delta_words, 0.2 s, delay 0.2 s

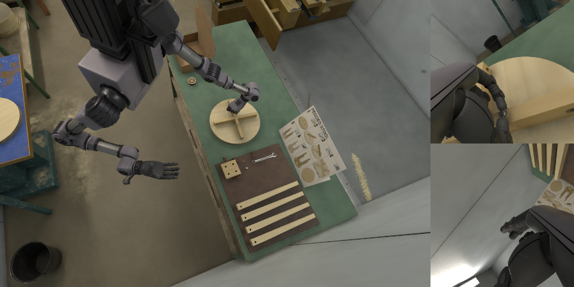R -160 1035 322, 56 -83 -7, 81 56 -18, 96, tips 15 -12 123, 26 105 124, 5 106 125, -16 106 122, -40 102 103. L 203 1483 893, 0 100 0, 87 0 50, 2, tips 15 -34 108, 22 -57 109, 5 -45 63, -12 -43 56, -28 -40 51. Base. Camera 2409, 5 92 40, 100 -5 0

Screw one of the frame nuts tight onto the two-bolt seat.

R right 0t500500500r500500500 L right 3 up 3 away 2 ccw 30 open 1t499500500i500499500m500500500r500500500l500500500
